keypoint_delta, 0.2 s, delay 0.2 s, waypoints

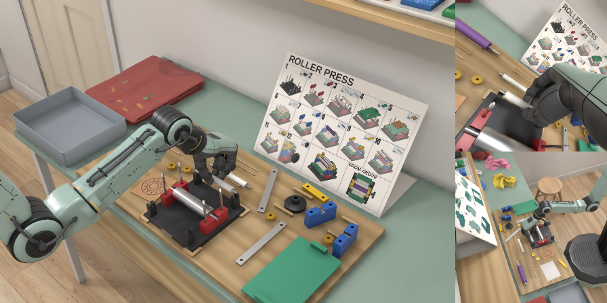R -70 865 988, 0 100 0, 71 0 70, 9, tips 19 41 149, 31 68 150, 9 69 150, -13 51 68. Base. Camera 965, -3 62 78, 100 4 0

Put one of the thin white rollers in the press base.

R499520501508500505496500491t503520493i498490496m499492496r500500500 B500500500
